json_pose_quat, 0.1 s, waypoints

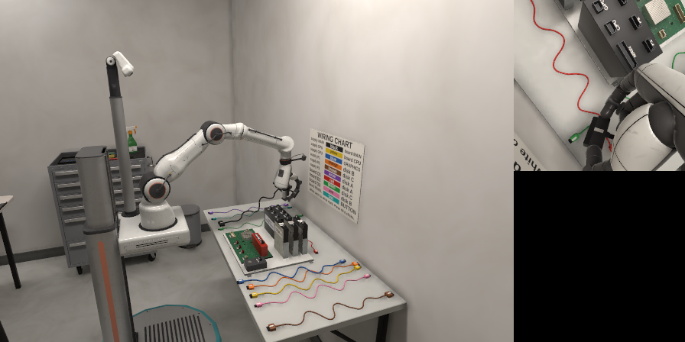R 805 97 172, 61 23 -76, -71 -26 -65, 28, tips 22 33 158, 23 100 158, 9 64 89, -14 61 80, -31 59 72. Base. Camera 36 -1400 814, 33 90 -29, 94 -34 -1
{"arm": {"position": [0.805, 0.097, 0.172], "rotation": [0.285, -0.770, 0.537, -0.197], "gripper": 0.028, "thumb": [0.022, 0.033, 0.158], "index": [0.023, 0.100, 0.158], "middle": [0.009, 0.064, 0.089], "ring": [-0.014, 0.061, 0.080], "little": [-0.031, 0.059, 0.072]}, "base": [0.000, 0.000, 0.000]}

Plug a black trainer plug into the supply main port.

{"arm": {"position": [0.794, 0.081, 0.186], "rotation": [0.328, -0.700, 0.609, -0.176], "gripper": 0.012, "thumb": [0.025, 0.055, 0.151], "index": [0.026, 0.079, 0.149], "middle": [0.009, 0.063, 0.090], "ring": [-0.015, 0.061, 0.080], "little": [-0.030, 0.059, 0.072]}, "base": [0.000, 0.001, 0.000]}
